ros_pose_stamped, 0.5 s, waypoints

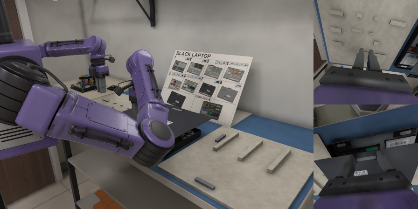R 431 -3 84, 0 0 -100, -26 97 0, 63. L 392 377 115, 0 1 -100, 26 -97 -1, 16. Base. Camera 94 -742 445, 44 83 -35, 87 -48 -4
right_pose: {position: {x: 0.4311, y: -0.0025, z: 0.0844}, orientation: {x: -0.131, y: 0.991, z: -0.001, w: 0.000}}
right_gripper: {position: 0.0633}
left_pose: {position: {x: 0.3917, y: 0.3766, z: 0.1150}, orientation: {x: -0.992, y: -0.130, z: 0.001, w: 0.003}}
left_gripper: {position: 0.0157}
base: {forward: 0.0000, left: 0.0000, turn_left: 0.000}

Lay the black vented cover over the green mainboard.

right_pose: {position: {x: 0.4169, y: 0.0221, z: 0.0623}, orientation: {x: -0.130, y: 0.991, z: 0.003, w: 0.002}}
right_gripper: {position: 0.0532}
left_pose: {position: {x: 0.3915, y: 0.3763, z: 0.1151}, orientation: {x: -0.992, y: -0.130, z: 0.001, w: 0.002}}
